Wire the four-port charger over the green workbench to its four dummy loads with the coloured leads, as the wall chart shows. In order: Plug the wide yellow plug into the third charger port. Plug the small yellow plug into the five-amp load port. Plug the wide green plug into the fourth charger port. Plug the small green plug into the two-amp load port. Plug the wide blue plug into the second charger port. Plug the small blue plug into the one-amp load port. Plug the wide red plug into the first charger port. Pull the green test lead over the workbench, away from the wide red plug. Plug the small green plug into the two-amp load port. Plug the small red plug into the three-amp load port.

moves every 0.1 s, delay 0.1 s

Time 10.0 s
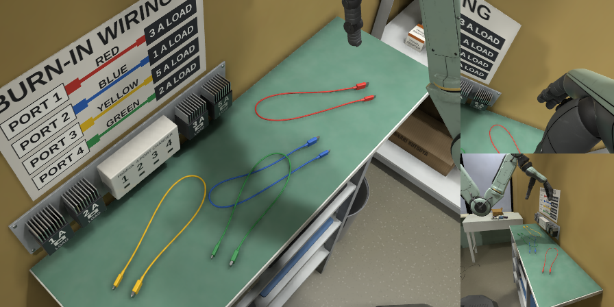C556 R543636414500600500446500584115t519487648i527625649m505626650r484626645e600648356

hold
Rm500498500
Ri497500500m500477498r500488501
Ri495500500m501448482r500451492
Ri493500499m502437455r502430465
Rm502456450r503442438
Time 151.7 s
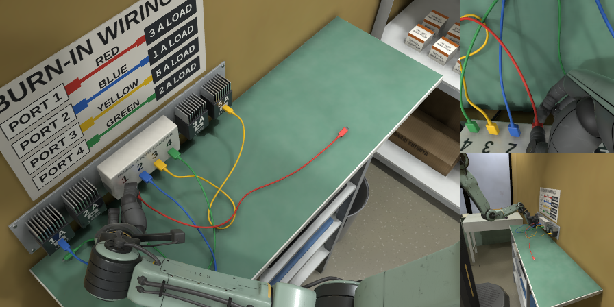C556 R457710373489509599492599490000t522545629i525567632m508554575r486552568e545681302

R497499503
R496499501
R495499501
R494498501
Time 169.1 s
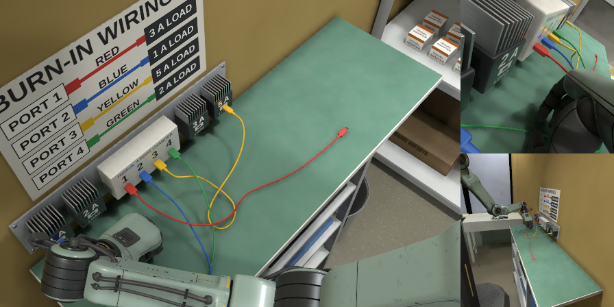C556 R456730349493600505560500580006t522539628i524574630m508553590r486548580e531673303

R499507500
R500507499500500500500
R500505500
R500503500
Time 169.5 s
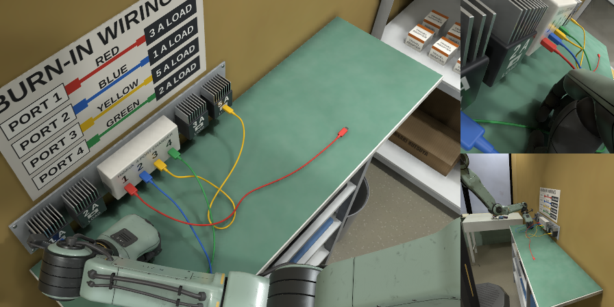C556 R456732349494600504560500580006t522539628i524574630m508553590r486548580e529671304

Rt500499500
Rt501501500i500498500m500500499r500500499
Rt501504499i500496499m500499496r500500496
Rt501506498i501494498
Rt501509497i501492497m500500496r500500496
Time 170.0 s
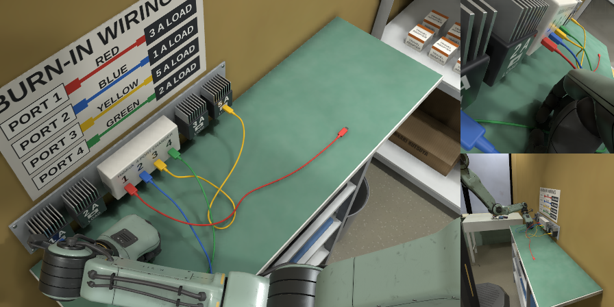C556 R456733349494600504560500580002t523541627i524571629m508552587r486548577e528671304

Rt500508497i501493498m500500496r500500497
Rm500500496r500500497
Rt500505499i500496499m500500496r500501497
Ri501495499m500500496r500501497
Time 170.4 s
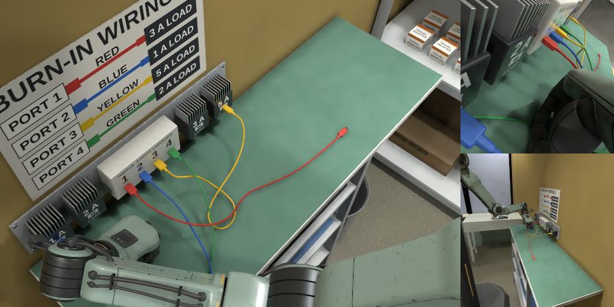C556 R456733349494600504560500580000t523548626i525565627m508552582r486549573e529671304

Rt500506498i501494498m500500496r500501497
Rt500507498i501493498r500501497
R500498500m500501498
R500496500i501493497m500501498r500501498
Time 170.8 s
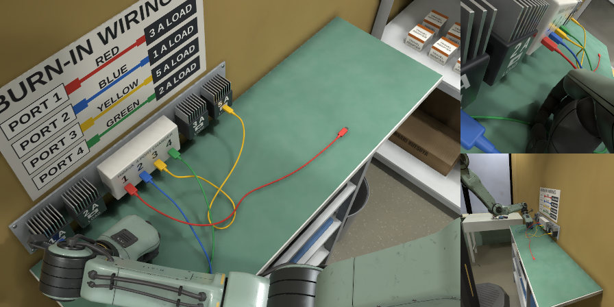C556 R456733349494600504560500580000t523548627i525565629m508552578r486550569e529671304

R500495500t501509496i502492496m500502498r500502499
R501494500
R504494499501500501500
R509494498502501502500t500509495i501491495
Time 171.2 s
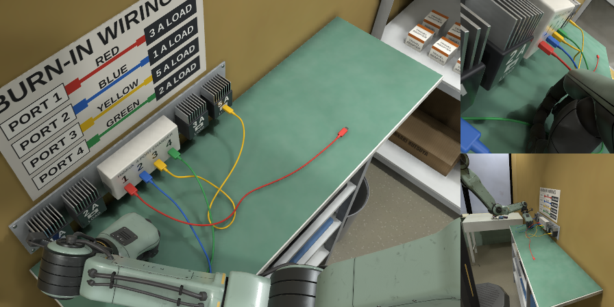C556 R456730349494600504560500580000t524549628i526565630m508554575r486552568e529672304

R515493497503501504500
R519491496504501505500
R522491495504501505500
R522492494504501505500
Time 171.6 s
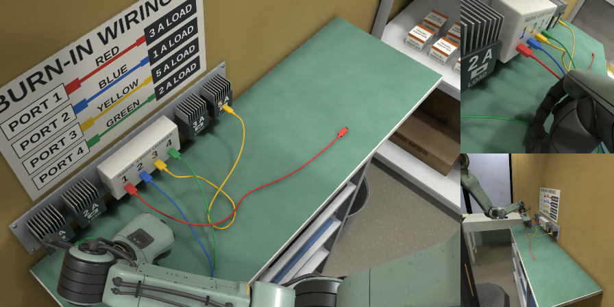C556 R463726348487599509561501579000t523549628i526564630m508554575r486552568e538677302

R521494493505501505500
R521496492505501504500
R521497491504501504500
R522497491504501505500
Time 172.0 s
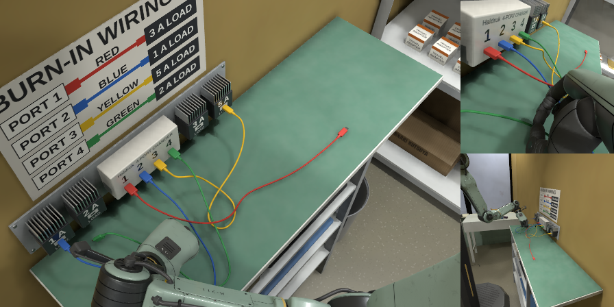C556 R472724345480597516562500579000t524549628i526564630m508554575r486552568e550683299

R522499491504501505500
R521500490504501504500
R520501489504501504500
R520502488503501504500
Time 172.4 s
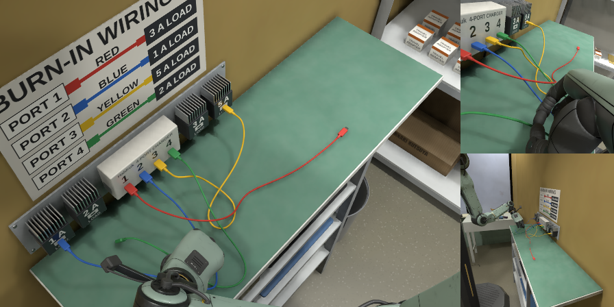C556 R481723341473594522563500578000t524549628i526564630m508554575r486552568e563687296

R520502488503501504500
R519503489503501504500
R515503491503501503500
R511503493502500502500
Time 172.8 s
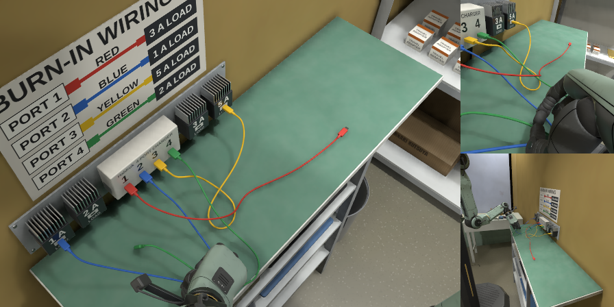C556 R490724336467591527564500577000t524549628i526564630m508554575r486552568e575689294

R506502496
hold
hold
hold
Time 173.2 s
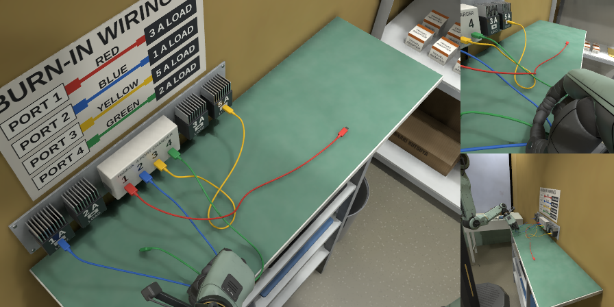C556 R492724334466590528564500577000t524549628i526564630m508554575r486552568e579690294

hold
hold
R505501493501502501500
R511503487502504503500
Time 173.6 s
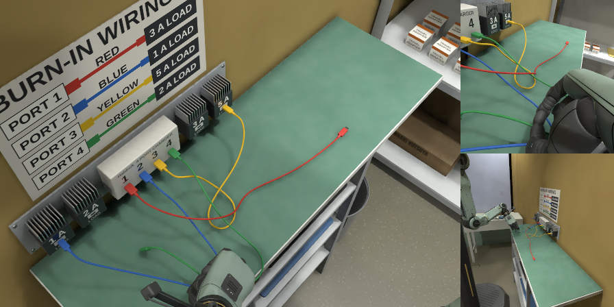C556 R492724334466590528564500577000t524549628i526564630m508554575r486552568e579690294

R512507486502503502500
R509509488
R506510492
R504510496
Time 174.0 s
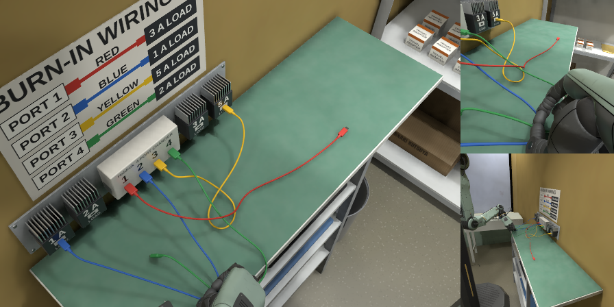C556 R497727329465588532567500574000t524549628i526564630m508554575r486552568e583690294

R502506499i501491495
R501502499
hold
Rt500510495i501491495
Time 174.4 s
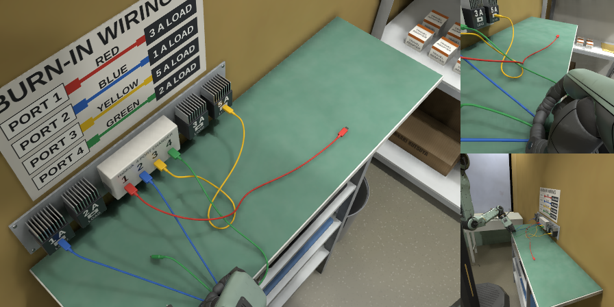C556 R497730328465588531567500574000t524548628i526564630m508554575r486552568e584690294

hold
hold
hold
Rt500505496i500496496m500499503r500498502
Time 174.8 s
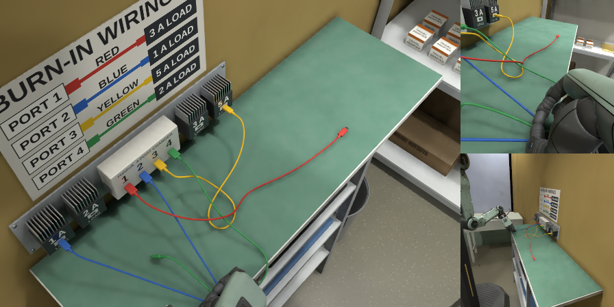C556 R497730328465588531567500574000t524549629i526564631m508554575r486552568e584690294

Rt499495499i498505499m500499507r500497508
Rt499488500i498512500m500498510r500498507
Rt499487501i498513501m500500507r500498508
Rt498486502i497513502m500500507r500499506
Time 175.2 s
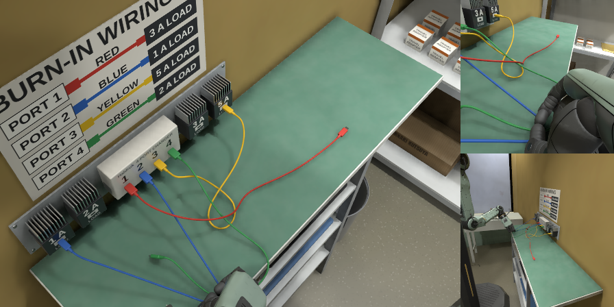C556 R497730328465588531567500574000t524546626i525568628m508552584r486549575e584690294

Rt498489502i498510502
Rt499498501i498505501
Rt500502500
Ri499501501
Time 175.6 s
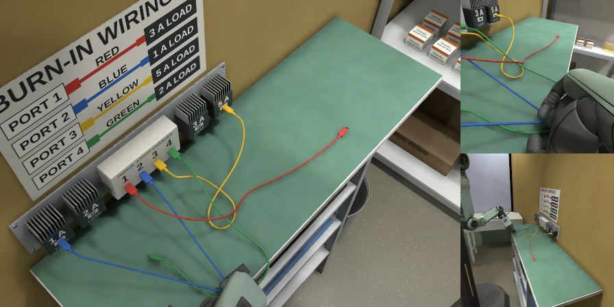C556 R497730328465588531567500575014t522534629i523580631m508553589r486548580e584690294

Ri499500500
Ri499499500
Ri499499500
Ri499498500
Ri500498500
hold
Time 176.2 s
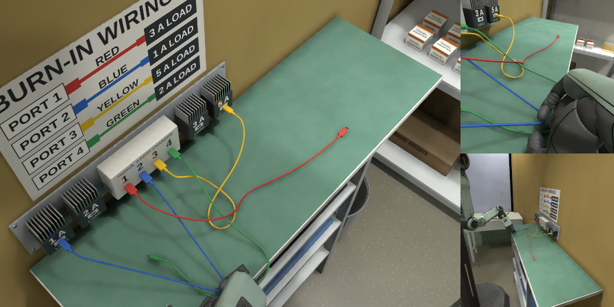C556 R497730328465588531567500575010t522536629i523578631m508553589r486548580e584690294

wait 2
Ri499499499
hold
R501499499
R501494500
R499488501500499501500
R495483505501493502500i499500500
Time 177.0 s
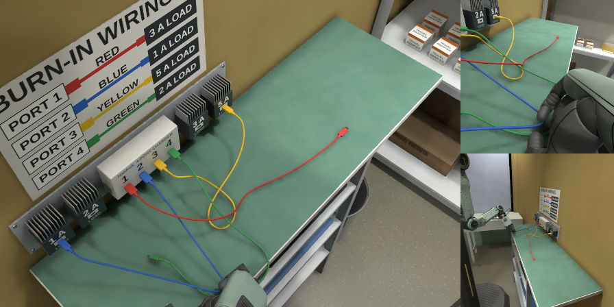C556 R497728328465588531566500575010t522536629i523576630m508553589r486548580e584690294

R492480510502487503500
R495486508502490502500i500500501
hold
R499499500
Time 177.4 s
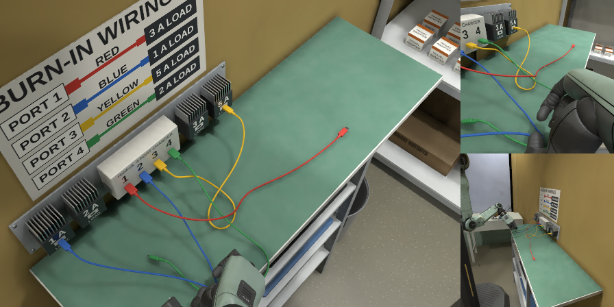C556 R495721331459587527556500583010t522536629i523577631m508553589r486548580e588690294

Ri500500499
hold
hold
R491500507500498498500
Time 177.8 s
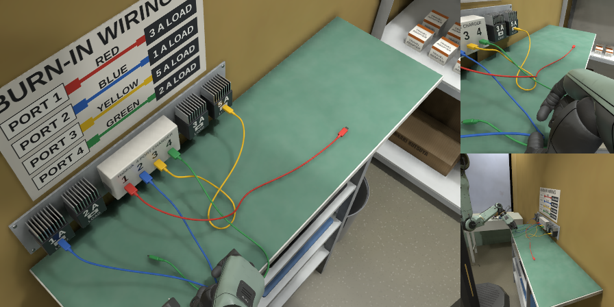C556 R494721331458587528556500583010t522536629i523577630m508553589r486548580e588690294

R481500513499496495500t500503499i500497499m500500499r500500499
R474500517498495492500t500501500i500499500m499500500
R471500519498494491500t500502500i500498500
R470500520499493492500t501505498i501496498m500500497r500500497
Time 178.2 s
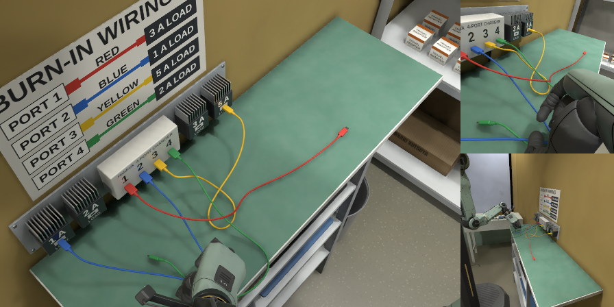C556 R486721337465591524550497586007t522537628i524575630m508553589r486548579e580690294

R472500519499493492500t500499500i500500501m500500501r500500501
R478499515499495493500t500499501
R484499510499497496500r500500502
R491500505500498498500
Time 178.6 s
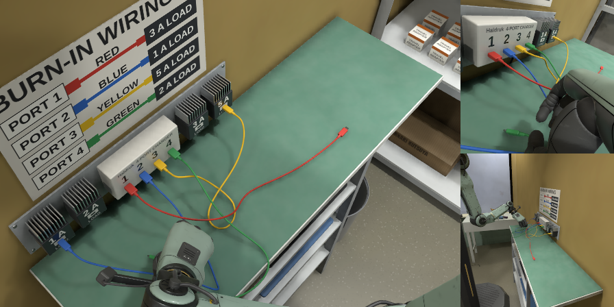C556 R475722344474595519542493591007t522538628i524575631m508552589r486548580e566688296

hold
hold
hold
R497503501499500499500
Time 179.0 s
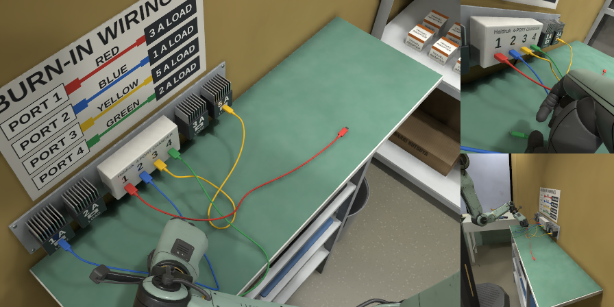C556 R474722345475595519541493591007t522538629i524575631m508553590r486548580e563687296

R494507503498500496500
R493510504497500494500
R493512503496500494500
R494513502497500495500
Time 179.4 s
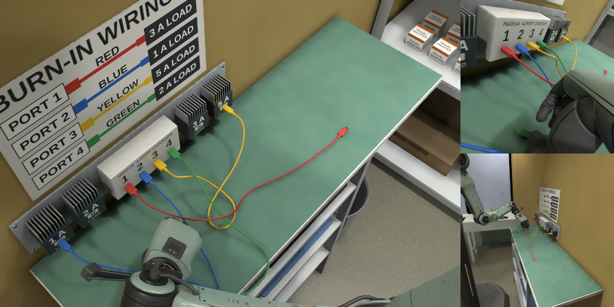C556 R472725346480597516540493591007t522538629i524575631m508553590r486548580e559686297

R496513502498500497500
R498510501
R500507500
hold
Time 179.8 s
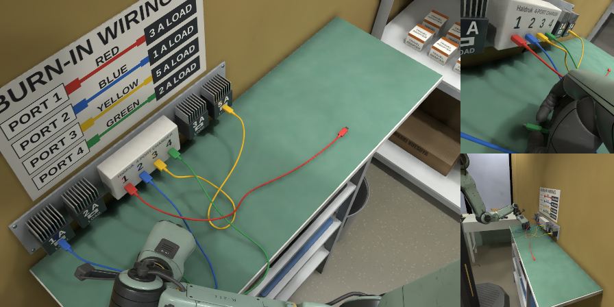C556 R470731346485598513540494591007t522538629i524575631m508553590r486548580e555685298

R500501500
hold
hold
Rt500503500i500498500
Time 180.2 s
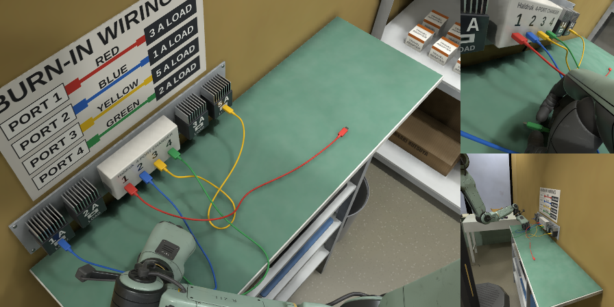C556 R470731346484598513540494591007t522538629i524575631m508553590r486548580e555685298

Rt500506500i501495500
Ri501495500
Ri501494500
Rt500502500i500495500
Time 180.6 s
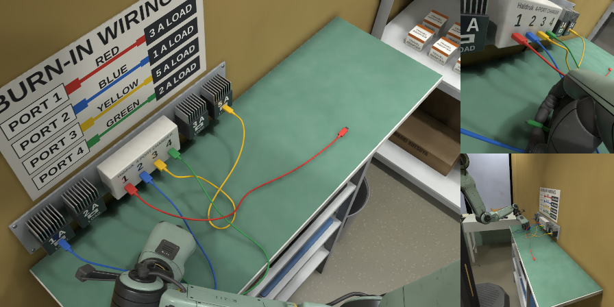C556 R470731346484598513540494591000t522543629i525571631m508553590r486548580e555685298

Rt500503500i500494500
Rt500500499i500498499
Rt500504498i501495497m500500497r500500498
Rt501506497i502493496m500499496r500500496
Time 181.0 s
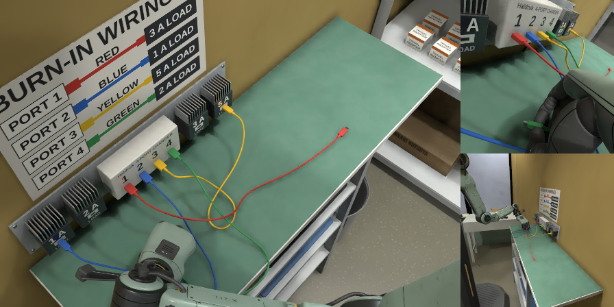C556 R470731346484598513540494591000t522544629i525567632m508553590r486548580e555685298

Rt501507497
R500499500i501494497m500500496r500500496
R500495500m500500496r500500497
R500490500m500500496r500500497
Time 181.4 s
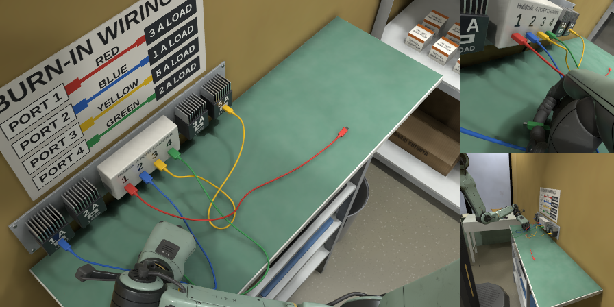C556 R470731346484598513540494591000t522545628i525566631m508552584r486548575e555685298

R500484500m500500496r500501497
R500480500
R500483500m500500496r500501497
R500488500
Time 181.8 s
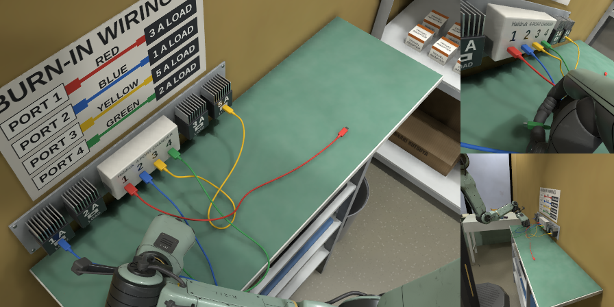C556 R470723346484598513540494591000t522545628i525566631m508552580r486549571e555685298

R500493500m500501497r500501497
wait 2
Rm500501499r500501499
Rt501507497i501492496m500501500r500501500
R502495497499500501500t502514493i502486492m500500502r500500501
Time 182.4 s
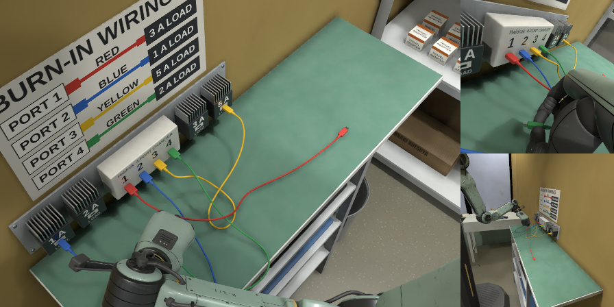C556 R470721346484598513540494591000t522545628i525566631m508553576r486551568e554685298

R504491495497501502500t503520489i504480487r500500501
R504488495494502506500t503520488m501500500
R502487495491503509500t503521488i502480486r500501499
R501488495489504510500t504521488
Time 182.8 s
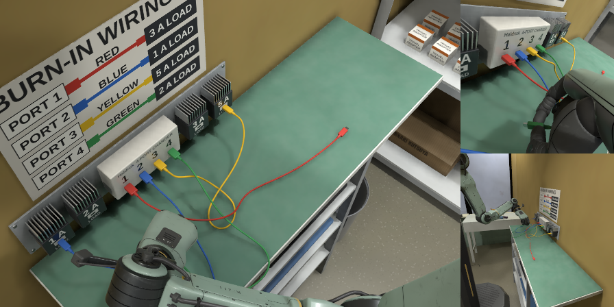C556 R471718344480598509542501591000t521546628i525565631m508554577r486551569e556685298

R500490497488504510500m500500499
R498492498488504510500
R498492498488505510500
R498493498488506511500
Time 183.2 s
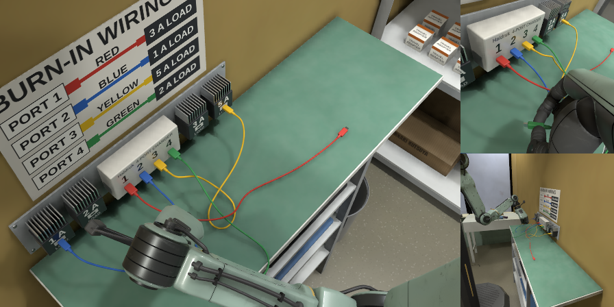C556 R470713342465593493545523586000t521546628i525565631m509554576r486552568e558686300

R498494498488506511500
R498494499489506511500
R497494499489506510500
R496495499488506510500
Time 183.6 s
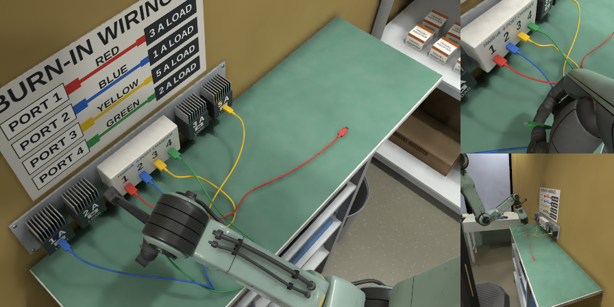C556 R468710341449584481547546575000t521546628i525565631m509554576r486552568e560686302

R496495499488506511500
R497495500488506511500
R497496500488507510500
R496497499488507510500
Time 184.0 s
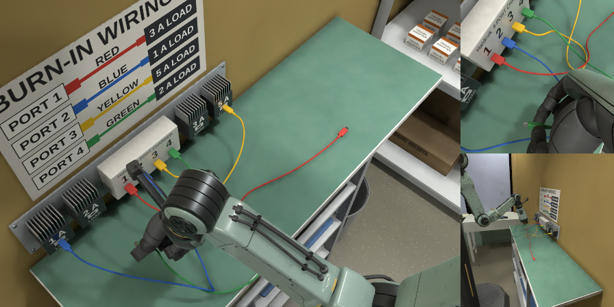C556 R466707340434570472545566560000t521546628i525565631m509554576r486552568e563687304

R496497499489507510500
R496497500489507510500
R496497501488507510500
R496498501488507510500
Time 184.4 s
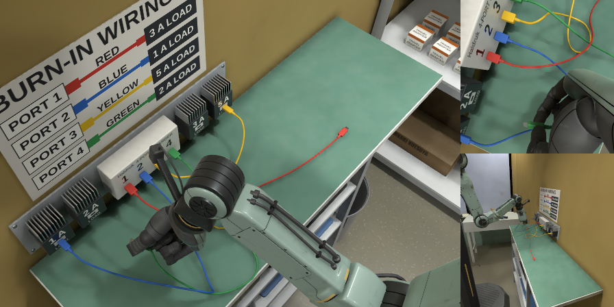C556 R463705339421553470539582542000t521546628i525565631m509554576r486552568e567687304

R495498501488507510500
R494499501488507510500
R495500501488507510500
R495500501488507509500
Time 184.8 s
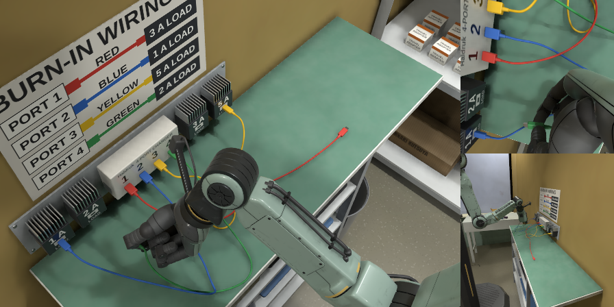C556 R460703340411535471529593521000t521546628i525565631m509554576r486552568e571688304

R493500502489507509500
R492502504489507509500
R492505504489507509500
R491508506491505507500
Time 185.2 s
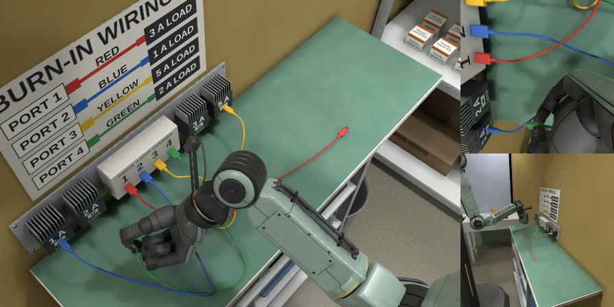C556 R457703341404517476517598501000t521546628i525565631m509554576r486552568e574689303

R490509508494503505500
R488507511497502502500
R486506512
R486506513500500500500
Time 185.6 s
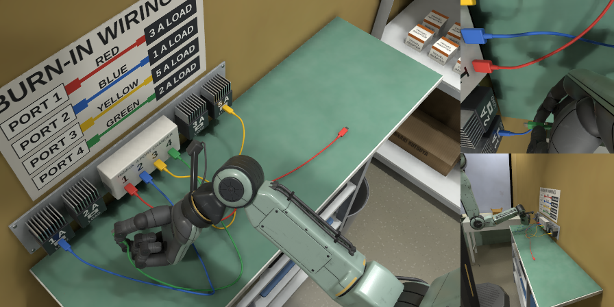C556 R452705345402507480509599490000t521546628i525565631m509554576r486552568e573688304

R486506514
R487507513
R488508512
R491507509
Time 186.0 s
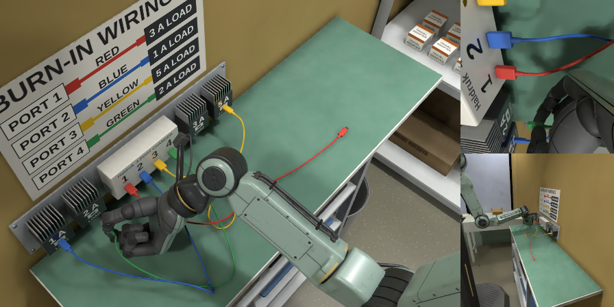C556 R446708351402507480509599490000t521546628i525565631m509554576r486552568e567687309

R494505506
hold
hold
hold
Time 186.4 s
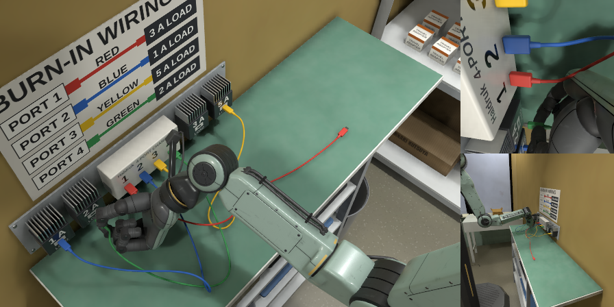C556 R443711354402507480509599490000t521546628i525565631m509554576r486552568e564686311

hold
R500501502
R499502504
R498501504
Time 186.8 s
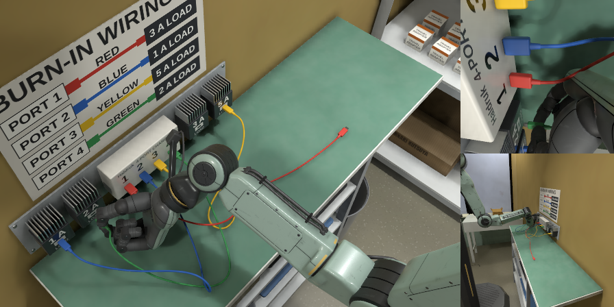C556 R443711354402507480509599490000t521546628i525565631m509554576r486552568e564686311

R498500503
R498499502
R498499502
R498500500
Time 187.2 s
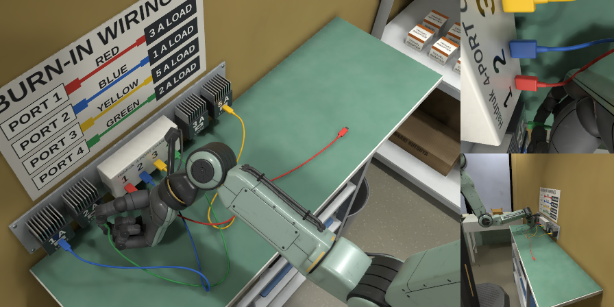C556 R442711355402507480509599490000t521546628i525565631m509554576r486552568e563685312

R497500499
R496500499
hold
R498500501
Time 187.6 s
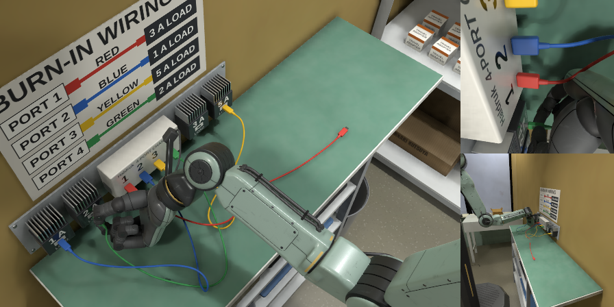C556 R441711355402507481509599490000t521546628i525565631m509554576r486552568e562685313

R498499503
R498499504
R498499505
R497498505
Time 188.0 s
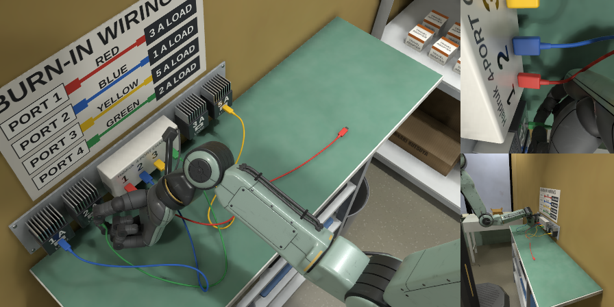C556 R441711355402507480510599490000t520546628i525565631m509554576r486552568e562685313

R497498505
hold
hold
R496498505
R495498506
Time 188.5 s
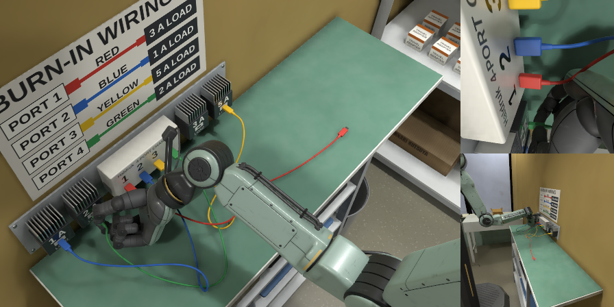C556 R441711356402508480510599490000t520547628i525566631m509554576r486552568e562685313

R495498507
R494498508
R494498509
R493498509
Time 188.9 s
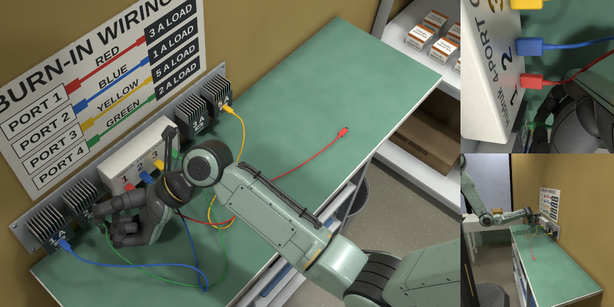C556 R441711356402508480510599490000t519547627i525566631m509554576r486552568e561685314

R492498509
R492498510
hold
hold
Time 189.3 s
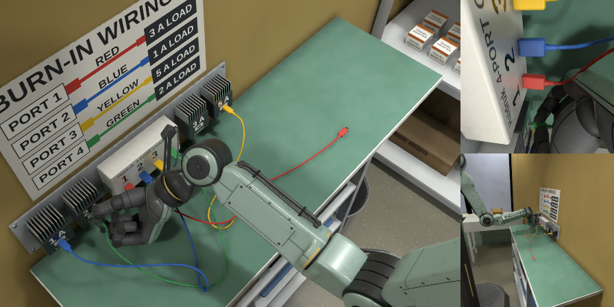C556 R440711356402508480510599489000t517547627i525566631m509554576r486552568e561685314

R494499506
R496501504
R497501502
R499501501
